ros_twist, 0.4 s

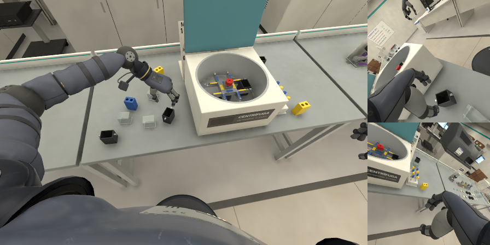R 381 -419 276, -1 0 -100, 99 -15 -1, 43, tips 15 18 125, 24 76 125, 7 76 125, -10 40 66, -21 39 60. L 522 183 143, 5 -5 -100, 2 100 -5, 60, tips 15 -9 124, 23 -84 125, 6 -84 125, -10 -40 67, -22 -40 59. Base. Camera 117 14 665, 51 11 -85, 21 -98 0

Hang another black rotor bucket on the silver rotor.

right_twist: {linear: {x: 0.000, y: 0.000, z: 0.000}, angular: {x: 0.00, y: 0.00, z: 0.00}}
right_gripper: {position: 0.043}
right_thumb: {thumb_x: 0.000, thumb_y: 0.000, thumb_z: 0.000}
right_index: {index_x: 0.000, index_y: 0.000, index_z: 0.000}
right_middle: {middle_x: 0.000, middle_y: 0.000, middle_z: 0.000}
right_ring: {ring_x: 0.000, ring_y: 0.000, ring_z: 0.000}
right_little: {little_x: 0.000, little_y: 0.000, little_z: 0.000}
left_twist: {linear: {x: -0.012, y: -0.014, z: -0.056}, angular: {x: 0.11, y: 0.09, z: -0.35}}
left_gripper: {position: 0.059}
left_thumb: {thumb_x: 0.000, thumb_y: 0.000, thumb_z: 0.000}
left_index: {index_x: 0.000, index_y: 0.000, index_z: 0.000}
left_middle: {middle_x: 0.000, middle_y: 0.000, middle_z: 0.000}
left_ring: {ring_x: 0.000, ring_y: 0.000, ring_z: 0.000}
left_little: {little_x: 0.000, little_y: 0.000, little_z: 0.000}
cmd_vel: {linear: {x: 0.000, y: 0.000}, angular: {z: 0.000}}
